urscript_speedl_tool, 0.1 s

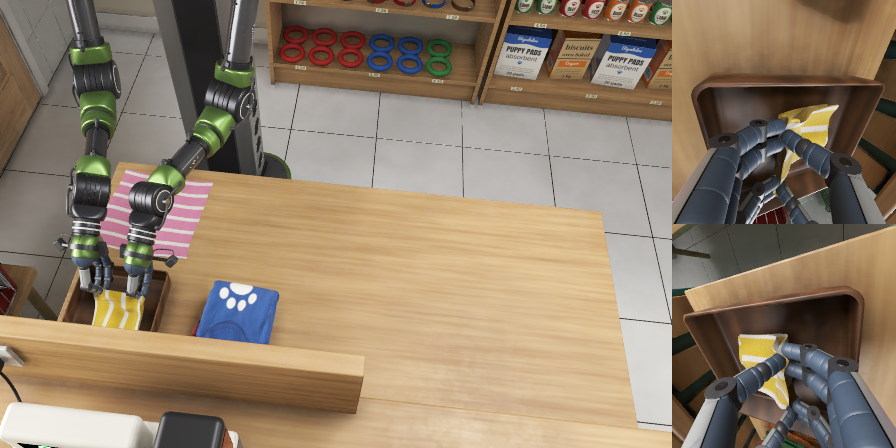R -509 1300 678, 6 92 -38, 19 37 91, 0, tips 0 -7 142, 12 6 144, -12 7 145. L -419 1301 666, -17 92 -35, -11 -37 -92, 0, tips 0 5 142, 12 -7 144, -12 -7 145. Base. Camera 1356, 3 83 56, 100 -4 0

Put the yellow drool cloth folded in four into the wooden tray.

speedl(in_tool([0.002, 0.007, 0.013, -0.24, 0.01, 0.02]), a=5) # right
rq_move(255) # right
set_thumb([0.000, 0.000, 0.000]) # right
set_index([0.000, 0.000, 0.000]) # right
set_middle([0.000, 0.000, 0.000]) # right
speedl(in_tool([0.000, -0.002, 0.009, 0.25, 0.00, 0.00]), a=5) # left
rq_move(254) # left
set_thumb([0.000, 0.000, 0.000]) # left
set_index([0.000, 0.000, 0.000]) # left
set_middle([0.000, 0.000, 0.000]) # left
set_base([0.000, 0.000, 0.00])
